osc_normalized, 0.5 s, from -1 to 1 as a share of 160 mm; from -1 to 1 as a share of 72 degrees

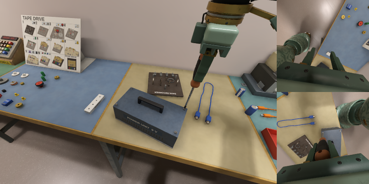R 469 -163 1078, 0 1 -100, -92 39 0, 32. L 439 361 1124, 0 0 -100, 100 0 0, 50. Base. Head 0 43. Camera 203 0 1256, 73 0 -68, 0 -100 0

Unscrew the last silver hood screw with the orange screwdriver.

[0.003, 0.003, -0.046, 0.000, -0.001, 0.312, 0.99, 0.000, 0.000, 0.000, 0.000, 0.000, 0.000, 0.09, 0.000, 0.000, 0.000, 0.000, 0.000]
